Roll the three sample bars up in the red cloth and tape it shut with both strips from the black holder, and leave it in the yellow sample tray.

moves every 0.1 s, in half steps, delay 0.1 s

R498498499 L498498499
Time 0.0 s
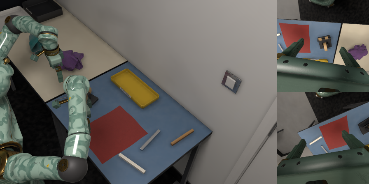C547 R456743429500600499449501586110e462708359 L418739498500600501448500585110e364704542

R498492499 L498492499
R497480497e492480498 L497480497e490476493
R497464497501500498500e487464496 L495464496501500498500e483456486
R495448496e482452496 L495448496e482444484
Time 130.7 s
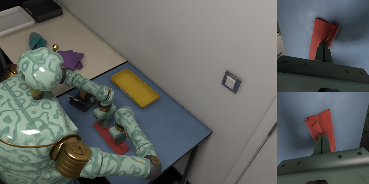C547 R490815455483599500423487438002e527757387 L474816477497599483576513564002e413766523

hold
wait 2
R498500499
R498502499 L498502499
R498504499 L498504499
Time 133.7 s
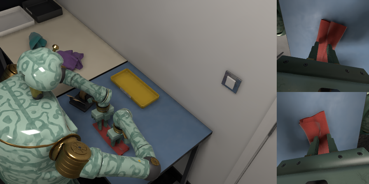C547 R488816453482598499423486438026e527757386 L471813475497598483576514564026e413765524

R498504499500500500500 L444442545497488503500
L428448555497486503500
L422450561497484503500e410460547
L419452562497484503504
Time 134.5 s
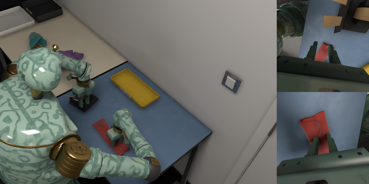C547 R488816453483598499423486438026e527757386 L444791496498598479561518577033e381746541

L442466544499488504500
L461476530499492504500
L481488515
L494496506
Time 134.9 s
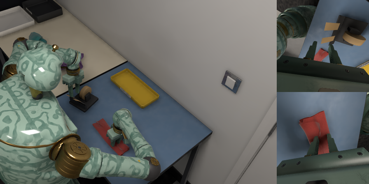C547 R487816453483599499423486438026e527757386 L432784506498597477554521582036e365736542

hold
hold
hold
hold
L501510496
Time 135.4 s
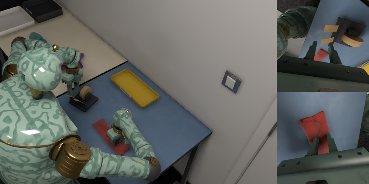C547 R487816453483599499423486438026e527757386 L431783507497597476553521582036e364736542

L502522492
L502534492
L502542494503500499500
L501538496
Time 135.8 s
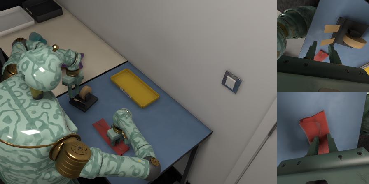C547 R487816453483599499423486438026e527757386 L431788506497597477553521582036e364738541

L499528497
L499516497
hold
L500500500
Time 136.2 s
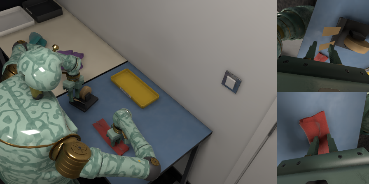C547 R487816453483599499423486438026e527757386 L431794505498597478553520582036e364741541

L500498500500500500464
hold
hold
hold
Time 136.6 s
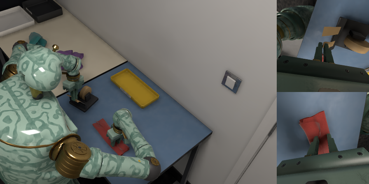C547 R487816453483599499423486438026e527757386 L431794505498597478553520582001e364741541

L500500500
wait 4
L502500501
hold
hold
hold
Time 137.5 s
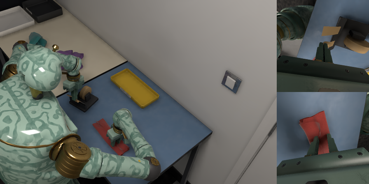C547 R487816453483599499423486438026e527757386 L432794505498597477553520582001e364741541

L504492508
L510486516
L513480519
L512472516
L509458511
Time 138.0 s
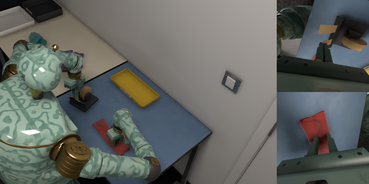C547 R487816453483599499423486438026e527757386 L433792508498597477553520582001e365740541

L508446502
L523450486501504498500
L543470472503510497500
L563496461506512496500
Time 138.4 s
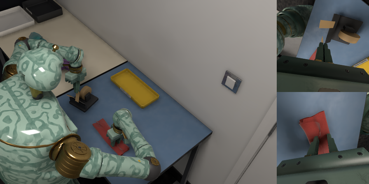C547 R487816453483599499423486438026e527757386 L436782508498597478554520582001e369737543

L570514457506512494500e589534497
L573522456506512494500e592538489
L571524455506512494500e589534484
L573522454507512492500e586530479
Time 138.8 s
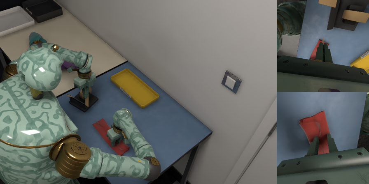C547 R487816453483599499423486438026e527757386 L450784500500598482562514577001e387742542

L573522454507514492500e584528474
L573522454507514492500e584526468
L573522454506512494500e579526464
L573522454506512494500
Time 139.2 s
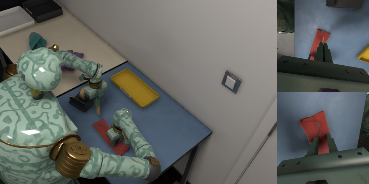C547 R487816453483599499423486438026e527757386 L466789490503599487570508571001e405748537

L570522457507512492500
L555518467506510494500
L536512478504506495500
L520506490501504496500
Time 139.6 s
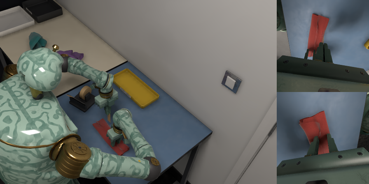C547 R488816453483598499423486438026e527757386 L480793481505599491575502566001e420752529

hold
L501500498
hold
hold
hold
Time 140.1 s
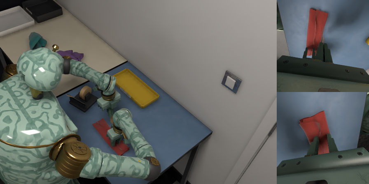C547 R487816453483599499423486438026e527757386 L482794480507599492577500564001e422752527

L496516499500502500500
L495532496500504500500
L493538496502504501500
L494536494502504501500e489532488
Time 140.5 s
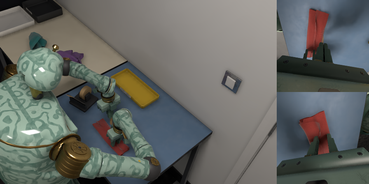C547 R487816453483598499423486438026e527757386 L481798479506599492578500563001e421755527

L490530491
L485526487
L480522485497500501500
L474520481494500506500
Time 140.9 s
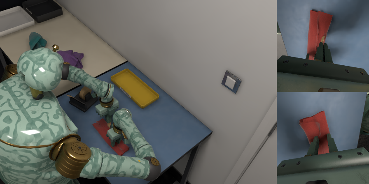C547 R487816453483598499423486438026e527757386 L479804477506600492579500562001e419760524

L473524479487500515500
L474528477480500523500
L477530480478500529500
L481532486479500527517
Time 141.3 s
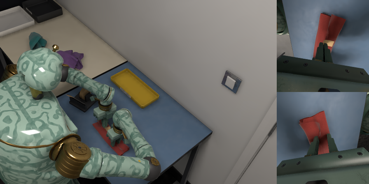C547 R487816453483599499423486438026e527757386 L473810473493598481577517561001e417763524

L490528493483500520500
L495522496488500513500
L498510499494500506500
L500504500
